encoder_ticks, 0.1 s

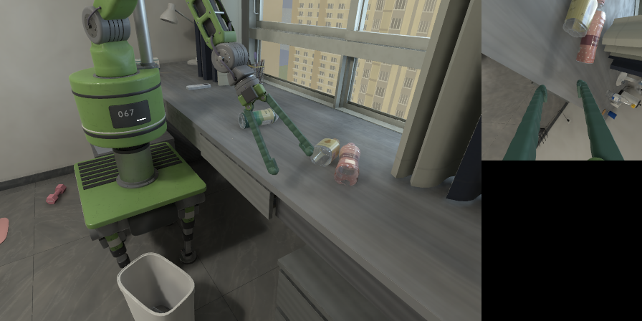R joints -21 49 98 -8 -6 69, 798 288 893, 58 24 -77, 46 69 56, 86. Torso joints 12. Camera 1323 -187 1279, -75 45 -49, 52 85 -1
1806,2603,3166,1961,1975,2834,86,12

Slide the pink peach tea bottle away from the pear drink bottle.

1769,2617,3049,1991,2131,2882,86,12
